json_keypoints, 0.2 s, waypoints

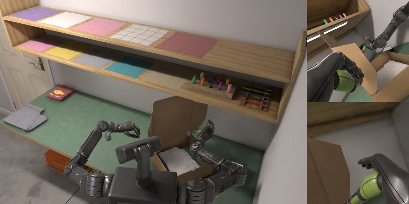R 667 -293 250, 94 16 -29, 29 -82 49, 96, tips 15 -12 123, 21 106 124, 4 106 126, -12 107 121, -28 104 102. L 482 111 286, 15 -56 -81, -24 78 -58, 0, tips 14 -42 123, 21 -51 125, 4 -51 125, -13 -51 122, -28 -53 110. Base. Camera -681 -119 1384, 81 9 -58, 11 -99 0
{"right": {"points": [553.8, -312.3, 285.2, 650.1, -245.5, 221.8, 683.8, -340.7, 278.9], "thumb": [15.1, -12.5, 122.6], "index": [20.9, 105.9, 124.1], "middle": [3.8, 106.3, 125.6], "ring": [-12.4, 107.0, 121.5], "little": [-28.3, 104.1, 102.0]}, "left": {"points": [463.1, 178.5, 383.9, 479.1, 119.2, 280.4, 484.0, 103.6, 292.0], "thumb": [13.8, -42.2, 123.4], "index": [21.3, -51.4, 125.2], "middle": [4.2, -51.4, 124.8], "ring": [-12.8, -51.1, 121.6], "little": [-28.0, -52.9, 109.5]}, "base": [0.0, 0.0, 0.000]}

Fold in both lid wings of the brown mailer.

{"right": {"points": [580.1, -329.8, 293.3, 669.8, -254.1, 230.1, 711.3, -349.7, 281.1], "thumb": [15.0, -12.7, 123.6], "index": [21.3, 106.3, 124.1], "middle": [4.0, 106.5, 125.8], "ring": [-12.2, 106.6, 121.5], "little": [-28.2, 104.7, 102.9]}, "left": {"points": [468.1, 172.2, 383.9, 483.5, 110.9, 281.3, 487.8, 95.4, 293.2], "thumb": [14.2, -45.0, 122.7], "index": [21.1, -48.7, 124.4], "middle": [4.3, -50.7, 124.9], "ring": [-12.8, -51.6, 121.6], "little": [-27.8, -53.5, 109.5]}, "base": [0.2, -0.1, 0.000]}
